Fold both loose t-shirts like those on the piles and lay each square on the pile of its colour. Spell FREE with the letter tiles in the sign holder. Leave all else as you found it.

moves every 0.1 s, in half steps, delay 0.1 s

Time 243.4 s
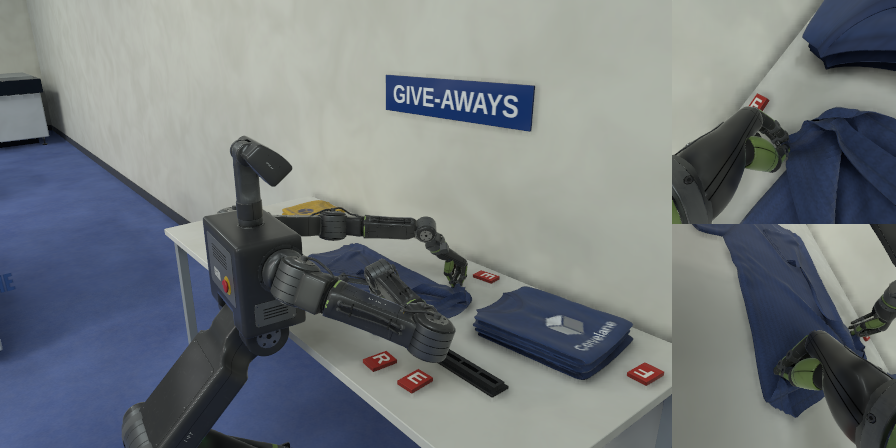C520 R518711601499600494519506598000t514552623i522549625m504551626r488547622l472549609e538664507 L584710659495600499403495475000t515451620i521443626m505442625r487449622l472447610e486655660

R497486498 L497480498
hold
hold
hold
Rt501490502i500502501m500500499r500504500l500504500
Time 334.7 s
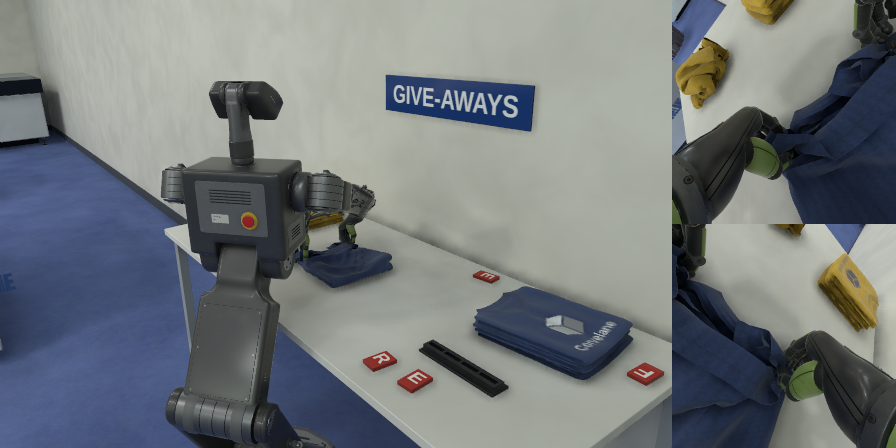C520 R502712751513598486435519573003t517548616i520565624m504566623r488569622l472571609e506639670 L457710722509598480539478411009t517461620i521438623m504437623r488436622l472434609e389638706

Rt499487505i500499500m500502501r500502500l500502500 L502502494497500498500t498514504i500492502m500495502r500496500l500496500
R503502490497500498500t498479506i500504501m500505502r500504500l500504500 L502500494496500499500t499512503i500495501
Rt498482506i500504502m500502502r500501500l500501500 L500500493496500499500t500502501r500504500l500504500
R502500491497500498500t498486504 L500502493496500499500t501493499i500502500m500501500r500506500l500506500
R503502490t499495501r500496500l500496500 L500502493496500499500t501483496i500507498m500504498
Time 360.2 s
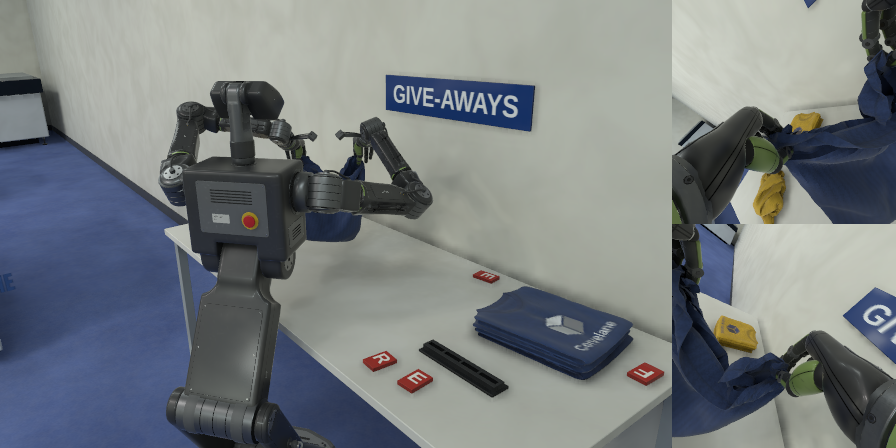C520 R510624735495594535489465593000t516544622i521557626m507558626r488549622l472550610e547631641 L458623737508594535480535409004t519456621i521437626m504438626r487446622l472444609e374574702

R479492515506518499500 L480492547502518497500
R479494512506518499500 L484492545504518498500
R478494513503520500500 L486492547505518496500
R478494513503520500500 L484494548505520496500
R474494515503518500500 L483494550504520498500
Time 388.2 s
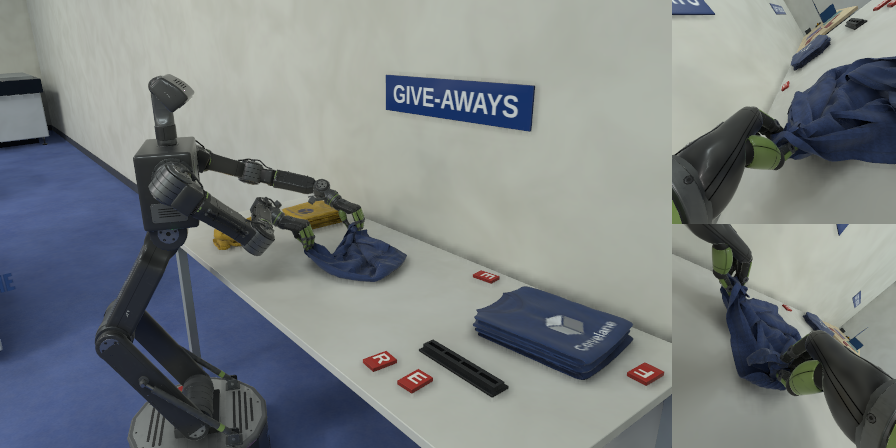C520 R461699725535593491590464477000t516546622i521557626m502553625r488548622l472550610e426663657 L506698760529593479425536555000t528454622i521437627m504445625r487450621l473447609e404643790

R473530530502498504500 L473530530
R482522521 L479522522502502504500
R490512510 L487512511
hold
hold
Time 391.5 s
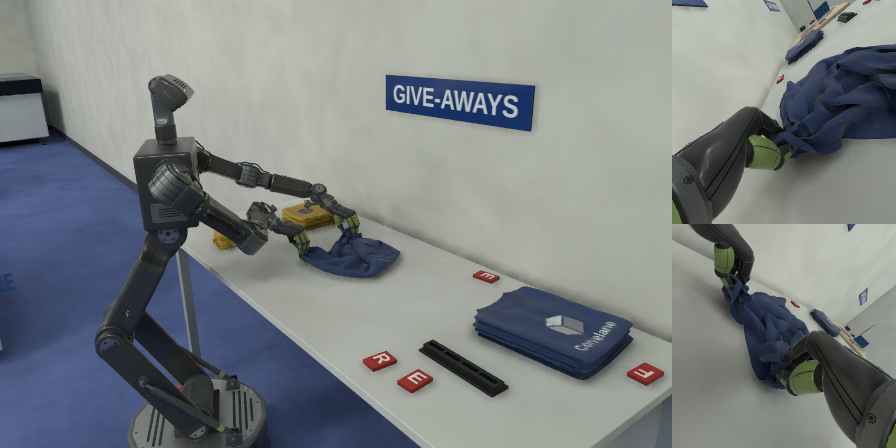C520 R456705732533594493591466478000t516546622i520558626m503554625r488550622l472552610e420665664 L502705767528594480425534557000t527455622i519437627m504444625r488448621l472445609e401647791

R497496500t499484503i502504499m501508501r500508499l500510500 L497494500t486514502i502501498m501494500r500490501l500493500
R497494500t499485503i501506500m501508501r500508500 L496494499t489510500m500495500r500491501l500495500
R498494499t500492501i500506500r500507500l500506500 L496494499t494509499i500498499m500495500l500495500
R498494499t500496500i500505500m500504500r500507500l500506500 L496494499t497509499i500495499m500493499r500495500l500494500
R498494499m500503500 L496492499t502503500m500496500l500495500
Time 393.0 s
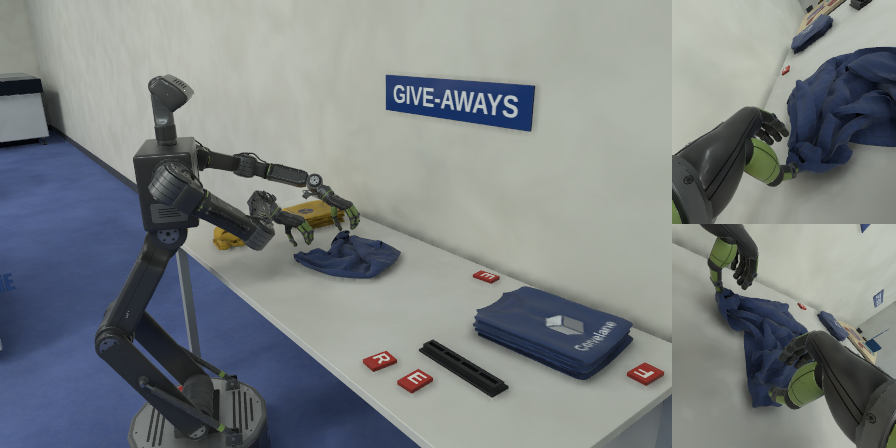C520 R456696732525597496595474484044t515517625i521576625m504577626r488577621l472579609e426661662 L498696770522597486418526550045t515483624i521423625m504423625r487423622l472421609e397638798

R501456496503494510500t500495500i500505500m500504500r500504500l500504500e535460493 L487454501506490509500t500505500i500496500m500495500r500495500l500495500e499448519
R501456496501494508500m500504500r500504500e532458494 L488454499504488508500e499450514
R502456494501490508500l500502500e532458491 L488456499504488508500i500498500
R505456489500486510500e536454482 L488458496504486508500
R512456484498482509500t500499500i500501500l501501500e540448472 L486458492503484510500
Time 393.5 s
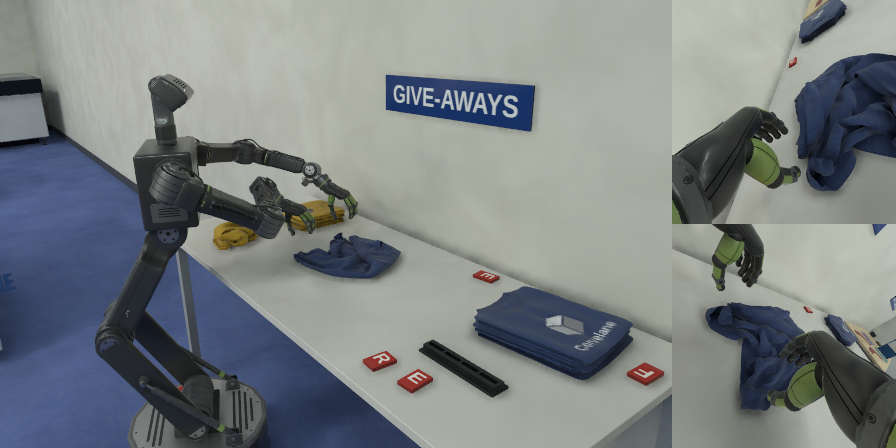C520 R456685731517598499598483492055t515512625i521581625m504582626r487582621l472584609e435650659 L495685772516598493411517542055t515488624i522419625m504418625r487418622l472416609e396625803

R522452474498480509500e544438460 L484452488502482511500i499499500
R530450463497480510500l500501500e541442448 L479450487502482511500m500499500r500499500l500499500
R537448453497480510500 L476448485501482508500i500499500
R543446448498480509500t500499500m500501500r500501500 L475448484501484508500t500501500
R551444441498480509500 L473446483500484510500
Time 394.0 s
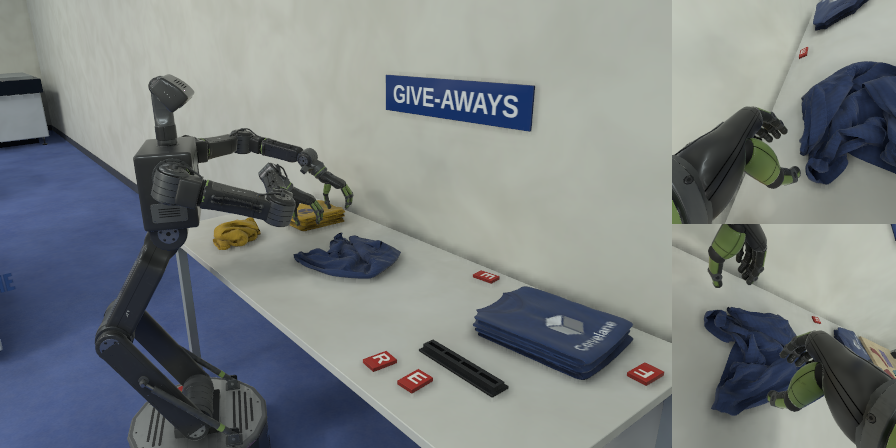C520 R464673723509600499599492510056t515511625i521582625m504582626r487583621l472585609e446636646 L490673769508600496404509526056t515489624i521418625m504417625r487417622l472415609e395614806

R555444436498480509500i500501500 L471446481502482511500
R557446433498480509500 L471446481502482511500
R558446431498480509500l500501500e507462426 L471448479503482510500i500499500m500499500r500499500
R561448431497480508500 L470450480503482510500e504466495
R560450432497478508500 L471452481502482511500
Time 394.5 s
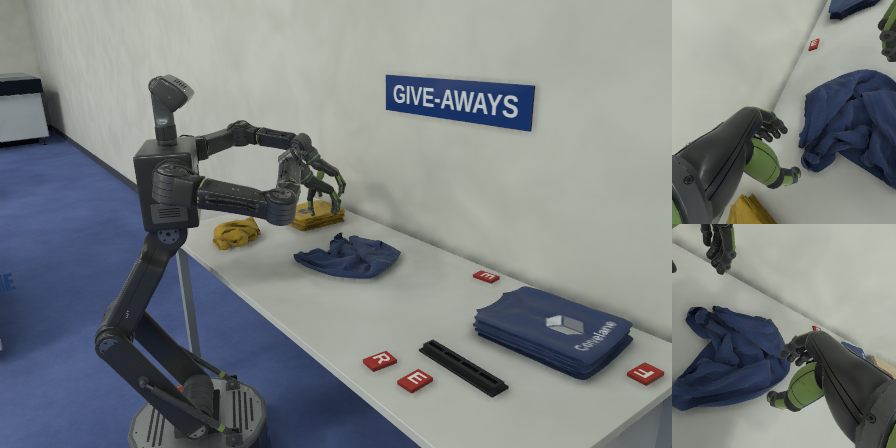C520 R480659706500600498596500529057t515511625i522583625m504583626r487583621l472586609e450628626 L483659765500600498400500510058t515489624i521417625m504417625r487416622l472414609e393607807

R555452436498478509500 L473454483500484510500
R552454439498480509500t500499500i499501500m500501500r500501500 L476458482500484510500t500501500l500499500
R546460444498480509500 L477462483503482510500
R540466452498480509500t500499500i500501500r500501500l500501500 L481466486503482510500i500499500m500499500r500499500
R533474462497480508500 L484472488502484511500
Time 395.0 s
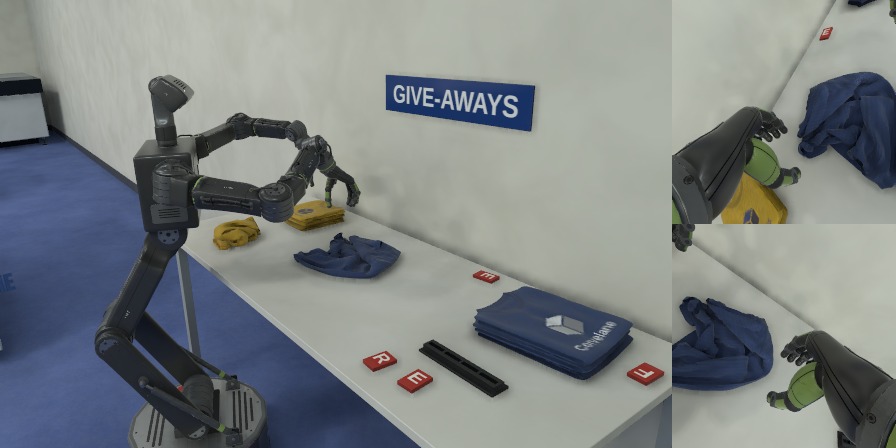C520 R494648690492600495588510547059t515510625i521584625m504584626r487584621l472586609e449620613 L476648761491600499401491493059t515490624i521417625m504416625r487416622l472414609e394599805

R524478471498482506500 L487478491500484510500
R512486484499488504500 L492488494501490506500
hold
hold
hold
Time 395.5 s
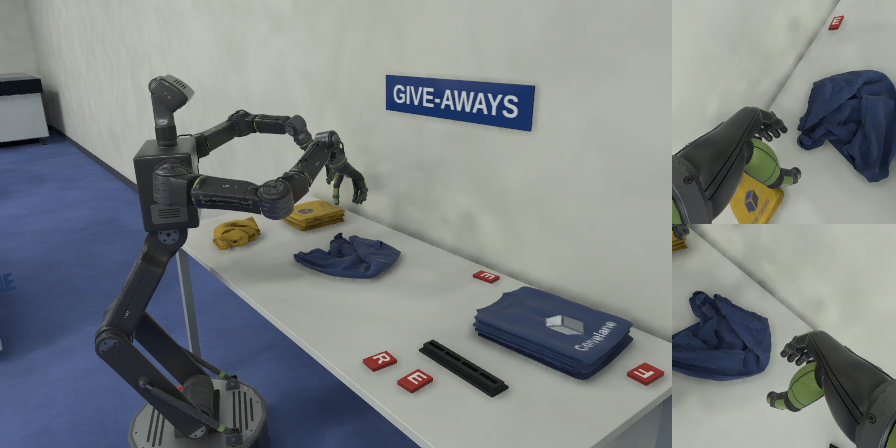C520 R498644685488599493581514556059t515510625i521584625m504584626r487584621l472587609e449617611 L474645759486599498402486484060t515490624i521416625m504416625r487415622l472413609e396596803

hold
L498496499
hold
hold
R497498500
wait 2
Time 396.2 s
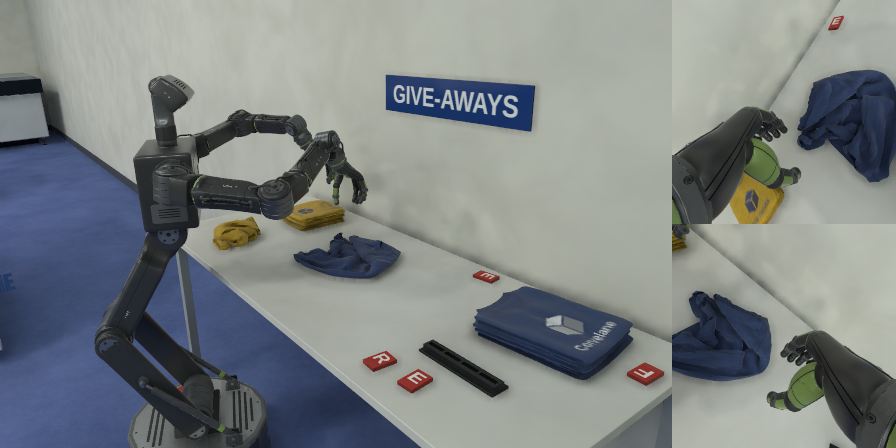C520 R498644685488599493582514556059t515510625i521584625m504584626r487584621l472587609e449618611 L474644759486599498402486484060t515490624i521416625m504416625r487415622l472413609e396596803

R486514512l500499500 L497510515501498498500m500501500
R475528527501500498500i500499500 L494522532501496498500i500501500r500501500
R465540541 L490530547500496497500
R459546549502500497500m500499500r500499500l500499500 L490534555500496497500t500499500l501501500
R454554553t500501500e501526523 L489538559500496497500e470518520
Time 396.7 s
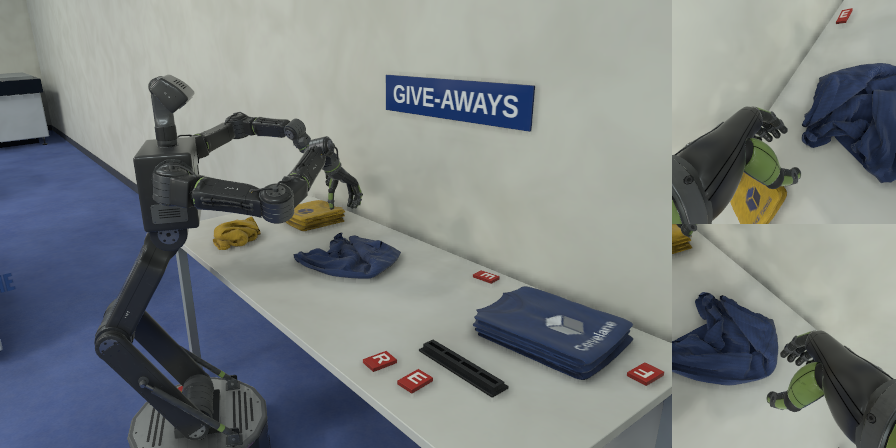C520 R493651692489599493582513556059t515510625i521583625m504584626r487584621l472586609e449621613 L473650767488599498403488481059t515490624i521416625m504416625r487416622l472414609e392599806

R453556554501500498500 L489540562501496498500i500501500m500501500r500501500e469516519
R454556556501500498500t500505500i500497500m500499500 L489542562501496498500e470520517
R455558554501500498500t500501500i500499500r500499500 L488542561501496498500t500498500r500501500l500501500e471522516
R458550551502500497500 L490536557501496496500t500499500m500501500
R460546545t500499500l500499500 L492532551501496496500t500498500i500501500r500501500
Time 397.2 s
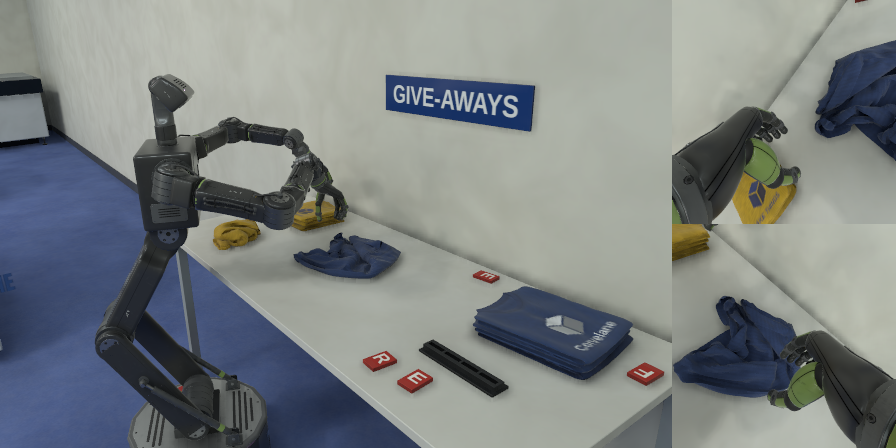C520 R481667707491599494582511556055t515512625i521582625m504582626r487583621l472585609e449629621 L471661784489599498403489478057t515489624i521417625m504417625r487417622l473415609e383604812

R468536534501500498500 L493526540501496498500t500500501
R477526525501500498500 L494518528501496498500
R486514512 L495508514
hold
Lt500500499
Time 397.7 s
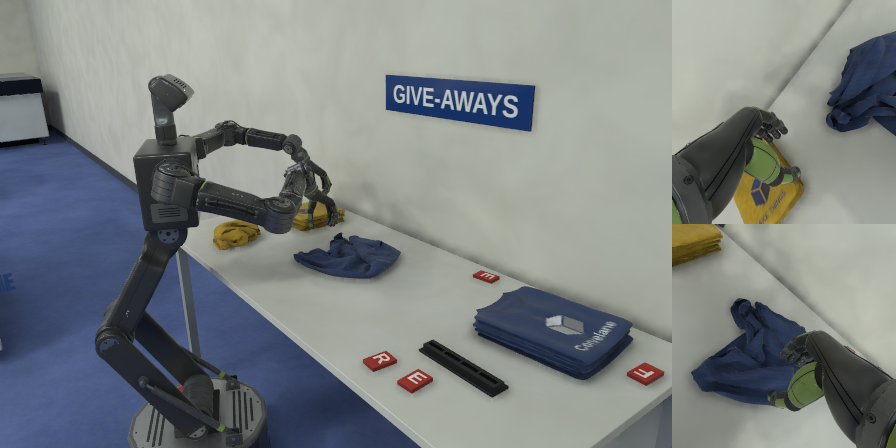C520 R475675715492600495582509556056t515512625i521582625m504582626r487583621l472584609e448634627 L470667793491600498404491475056t515488625i521418625m504418625r487417622l473415609e378607814

hold
hold
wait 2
R500496497
hold
hold
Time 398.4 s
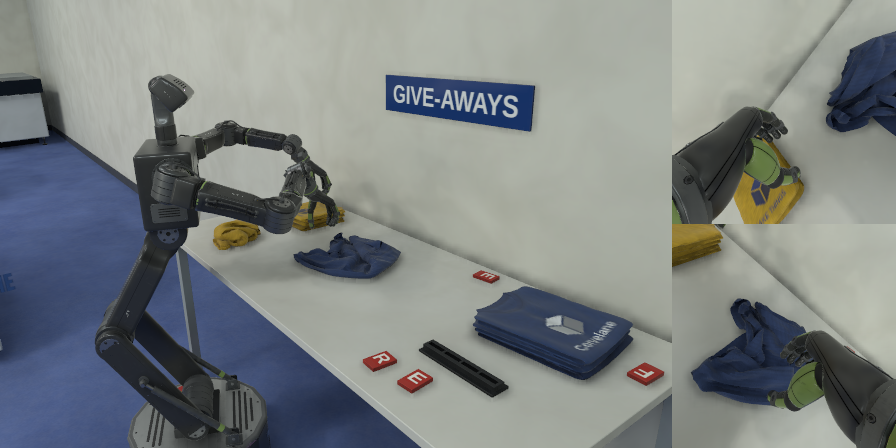C520 R475674715492600495582509557056t515512625i521582625m504582626r487583621l472584609e448634627 L470667793491600498404491475056t515488624i521418625m504418625r487417622l473415609e378607814

hold
R492508514501494498500t500503500i500498500m500499500r500499500
R489518532501488498500t500508499i500496500m500497499l500499500
R486526547501486498500t500502500i500498500m500498500r500499500 L498498499
R483528554501486498500m500499500r500499500
R479534559501486498500t500497500i500501500r500499500
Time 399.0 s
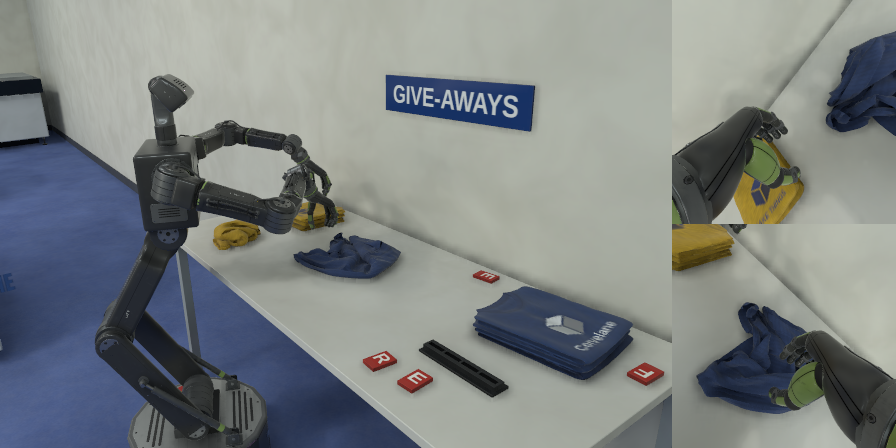C520 R473678721494600495578508562048t515517624i521579625m504580625r487582621l472583609e447636631 L470667793491600498404491475056t515488624i521418625m504418625r487417622l473415609e378607814

R479536559504486498500r500499500l500499500e492514548
R483536554504486498500r500499500e491512546
R484536548502488497500t500501500i500499500r500499500
R487536538501488498500m500499500r500499500
R492538524501488498500
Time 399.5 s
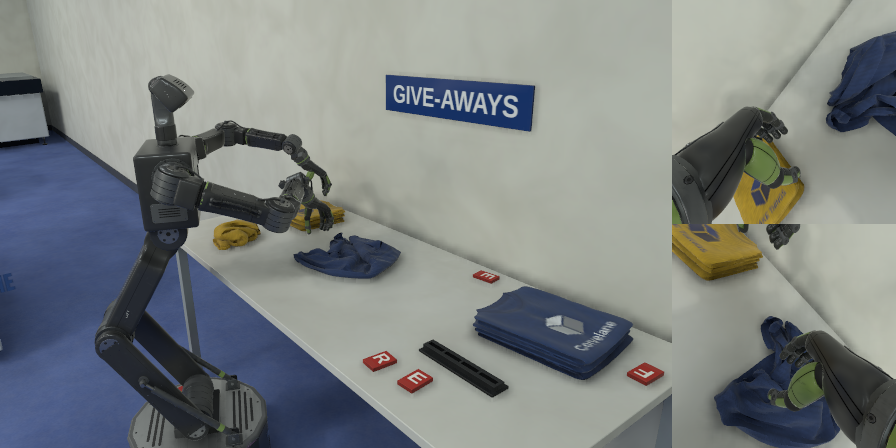C520 R469688736495600496569506572051t515514624i521580625m504580625r488581621l472582609e445640644 L470667793491600498404491475056t515488624i521418625m504418625r487417622l473415609e379608814

R496538512501492498500
R498540503
R500542500
R500546500t500499500
R500544500
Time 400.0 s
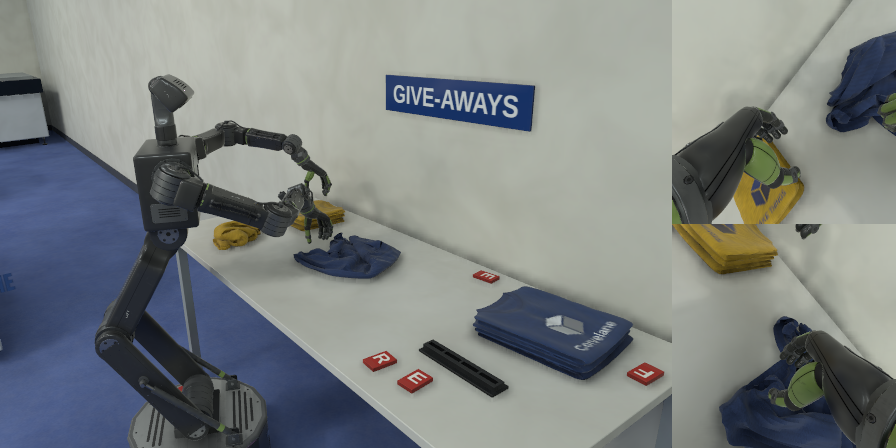C520 R468699740496600495565506576049t515515624i521579625m504579625r488580621l472582609e442645648 L470667793491600498404491475056t515488624i521418625m504418625r487417622l473415609e379608814

R498540499
R498532499
R498524499
R500512497
R500502497
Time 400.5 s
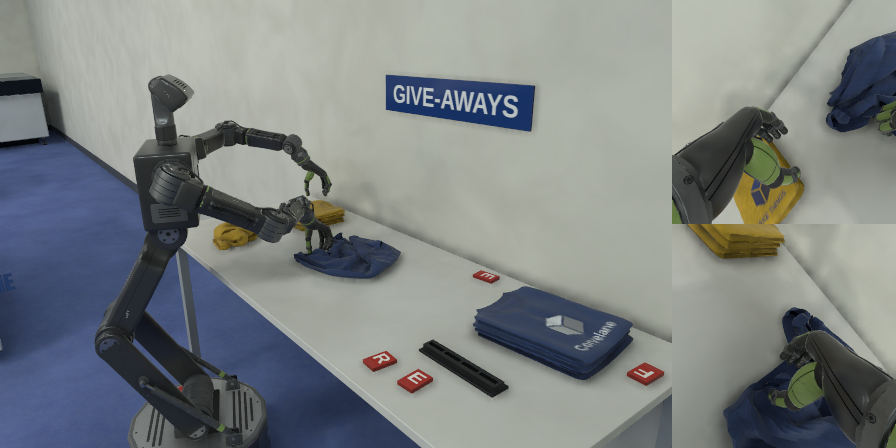C520 R468710741496600496565506576050t515514624i521579625m504579625r488580621l472582609e439650649 L470667793491600498404491475056t515488624i521418625m504418625r487417622l473415609e379608814

hold
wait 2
R503502492
R507504488
R505504489
hold
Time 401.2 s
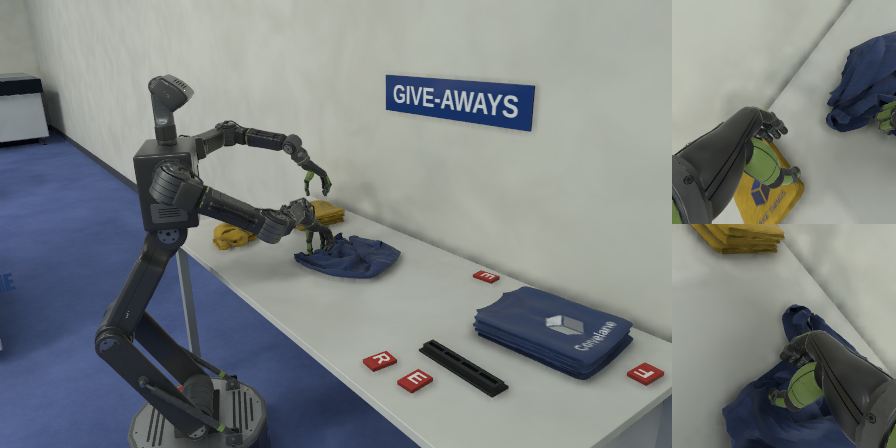C520 R469711740496600496565506576050t515514624i521579625m504579625r488580621l472582609e439650648 L470667793491600498404491475056t515488624i521418625m504418625r487417622l473415609e379608814

hold
hold
Rt500505500i500497500m500498500r500494500l500493500
Rt501515498i500493499m500496499e502494504
Rt502524495i500488498m500493498r500494500
Rt501518497i500490499m500493499r500495500l500496500
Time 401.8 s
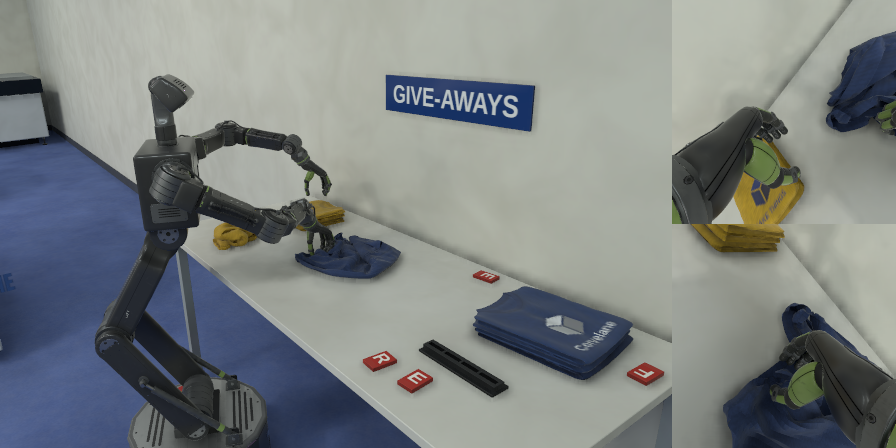C520 R469711740496600496565506576036t516524623i521574625m504576625r488575622l472576609e439650648 L470667793491600498404491475056t515488624i521418625m504418625r487417622l473415609e379607814

Rt500506499m500495500r500494500l500495500
Rt499498501i500499500r500497500
R498496496t499491502i500504501m500501501r500501500l500501500
Rt499486503i500507501m500504501r500505500l500505500
R497498498t499486502i500507501m500504501r500505500l501506500
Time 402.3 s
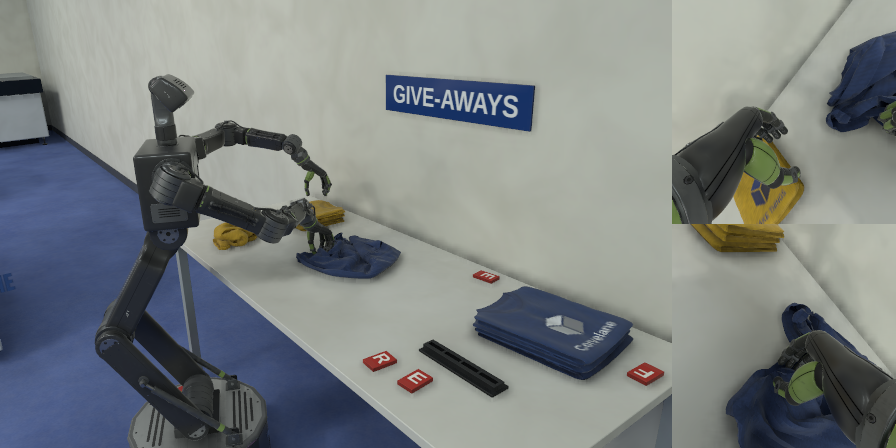C520 R469711739496600496565506576025t515530623i521569625m504571625r488571622l472573609e439650648 L470667793491600498404491475056t515488624i521418625m504418625r487417622l473415609e379607814

R497498498
Rl500501500
hold
hold
Rt501504500i500499500m500499500r500494500l500494500
R498498496t501510499i500496499m500497499
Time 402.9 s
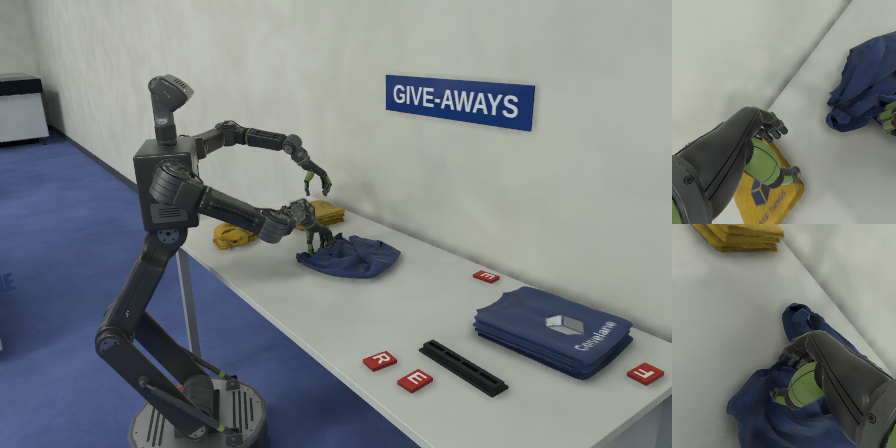C520 R469711739496600496565506576040t515519624i521574625m504574625r488575622l472577609e439650648 L470667793491600498404491475056t515488624i521418625m504418625r487417622l473415609e379607814

Rt500504500i500498500m500498500l500495500
Rt501509498i500495499m500496499r500497500l500497500
Rt500497501i500502501m500501501r500501500l501500500
Rt500502500i500499500m500499500r500499500l500499500
R498498496t499498501i500498500m500497500r500501500l500501500
Rt500507498i500496499m500497499r500497500l500498500
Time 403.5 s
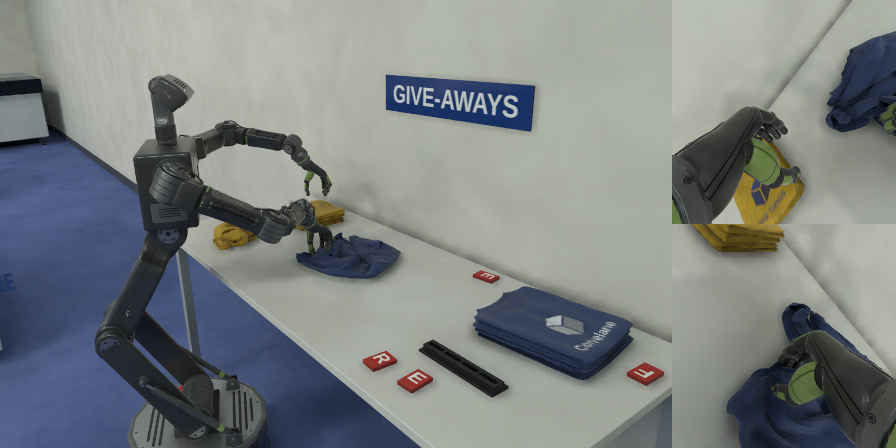C520 R469711739496600496565506576031t515526624i521571625m504572625r488569622l473570609e439650648 L470667793491600498404491475056t515488624i521418625m504418625r487417622l473415609e379607814

Rt500499500i500498500m500498500r499500500l500501500
R497496498t500504499i500499500r500497500l500497500
Rt501510498i500495499m500497499
Rt501517495i500492498m500496498
R498498496t502518495i499491498m500495499r500498500l500498500
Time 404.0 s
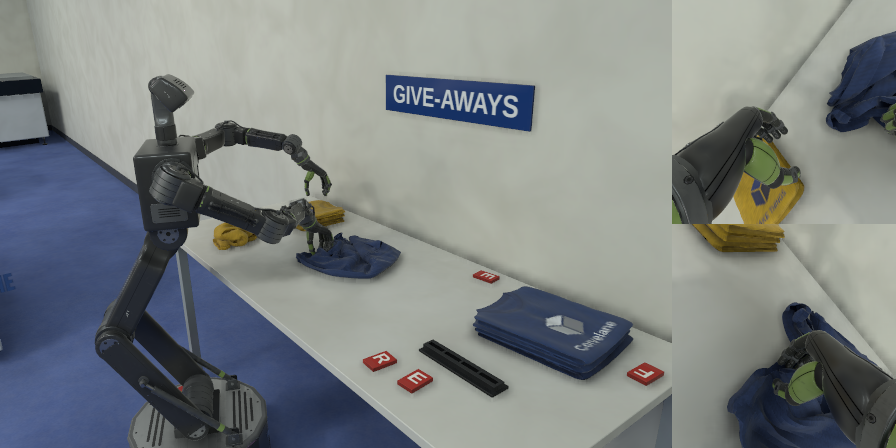C520 R469711739496600496565506576020t516532623i521566624m504568625r487566622l472568609e439650647 L470667793491600498404491475056t515488624i521418625m504418625r487417622l473415609e379607814

Rt502518493i499490498m500494499r500498500l500497500
Rt501509497i500494499r500497500l500497500
Rt500505498m500496499r500496500l500496500
R497498498t500503500i500495499m500497500r500496500l500496500
Rt500505499i500494499m500496500
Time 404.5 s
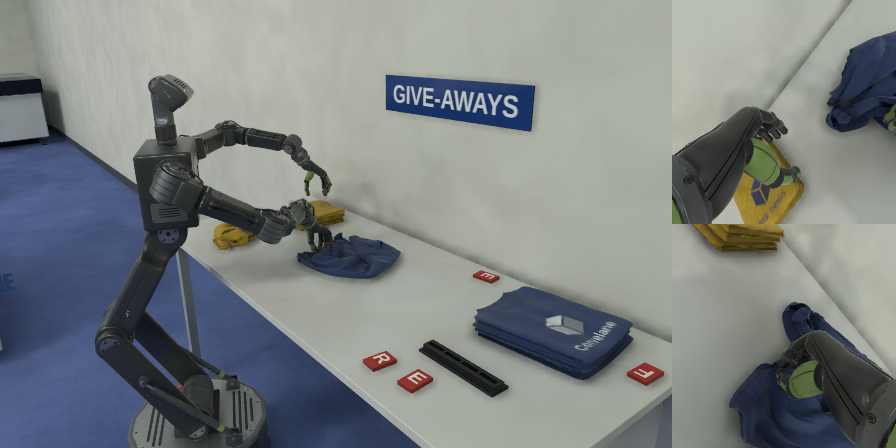C520 R469711739496600496565506576001t517545620i521561624m504562624r487562622l472564609e439650647 L470667793491600498404491475056t515488624i521418625m504418625r487417622l473415609e379607814

R496498495t501509497i499492498m500495499r500498500l500498500
Rt501512494i499489496m500494498r500497500l500498500
Rt501515493i499488496m500493498l500498500
R497498498t501514494m500494498
Rt503525486i500482492m500491496l500499500
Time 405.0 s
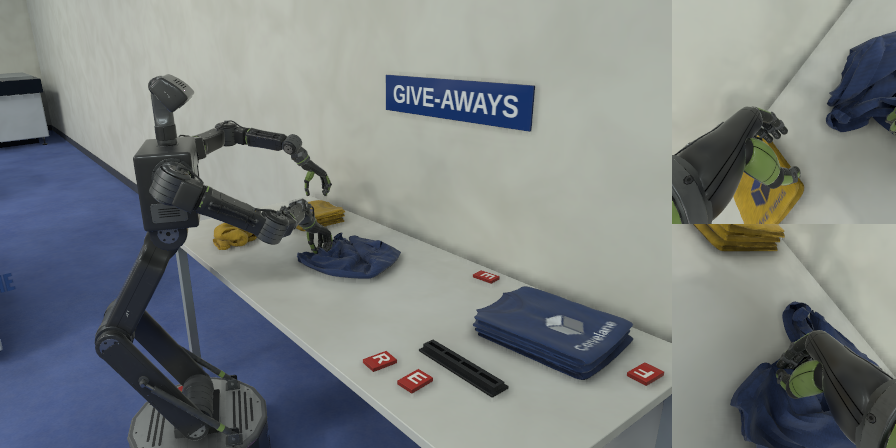C520 R469711738496600496565506576000t516545621i520560625m504560624r487557622l472559609e439650647 L470667793491600498404491475056t515488624i521418625m504418625r487417622l473415609e379607814

R498498496t504527485i500480492m501490496r500498500l500498500
Rt504528483i499479491m501489496
R498496496t504529481i498478490m501489495r500498500
R495496496t504530480i498477490r500498500l500498500
Ri501476490m501489495
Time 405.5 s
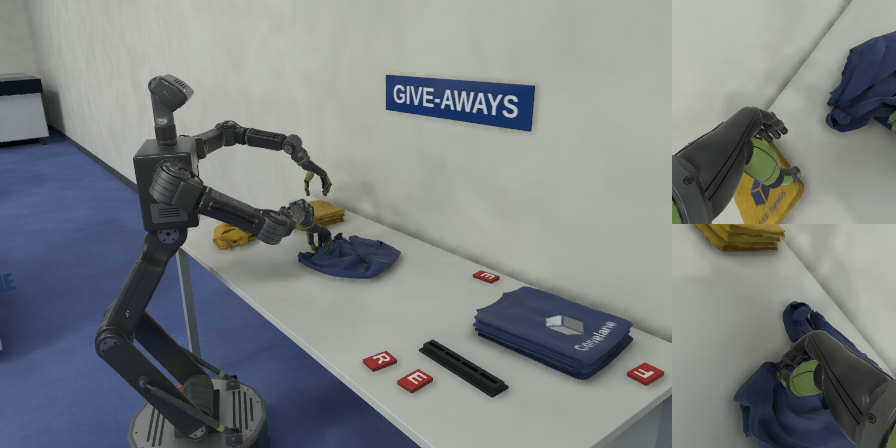C520 R468711738496600496565506576000t515548620i518560624m504557624r487555622l472557609e439650646 L470667793491600498404491475056t515488624i521418625m504418625r487417622l473415609e379607814

Rt506530480
R500498497t505531480i500475489m501488495r500499500
Rt505532479l501499500
Rm500488494r500498500
Ri500475488m500487494l500498500
R498496499
R497482498i500474488
